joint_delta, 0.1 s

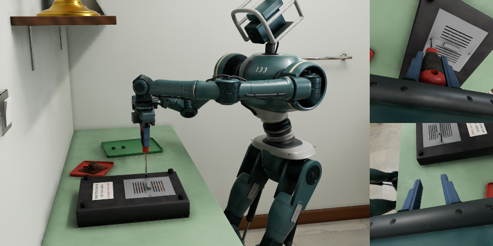R joints 20 47 5 103 -85 95 -52, 444 -282 230, 20 74 -65, 97 -26 1, 36. L joints 91 -9 -89 40 -90 91 -141, 563 -55 209, 0 0 -100, 18 98 0, 31. Torso joints 414. Base. Camera 1178 1298 659, -49 -84 -25, -86 50 -1

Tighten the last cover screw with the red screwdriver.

R500500499500500500500500 L504498501497502503724469 B500500500
